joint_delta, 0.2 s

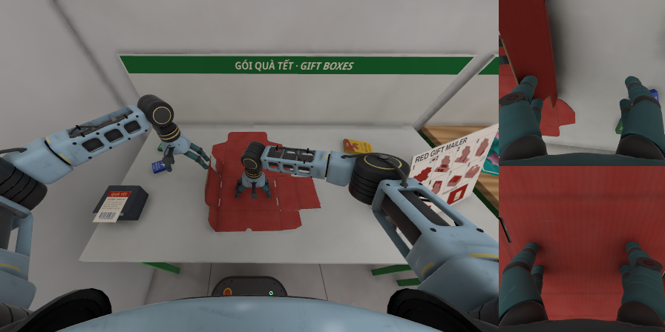R joints 70 14 -96 78 73 -76 -24, 464 -15 14, 0 0 -100, -2 100 0, 112, tips 19 -66 131, 19 66 131, -19 66 131, -19 -66 131. L joints 77 50 -81 94 85 -86 -46, 503 223 147, 0 -9 -100, -2 100 -9, 112, tips 19 66 131, 19 -68 130, -19 -67 131, -19 66 131. Torso joints 724. Base. Head 0 52. Camera 125 1 617, 62 0 -79, 0 -100 0

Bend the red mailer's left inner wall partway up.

R491495496486498509494489t500504502i500495502m500496501r500508503 L498510504494505498483500i500501501m500501500 T499 E499500
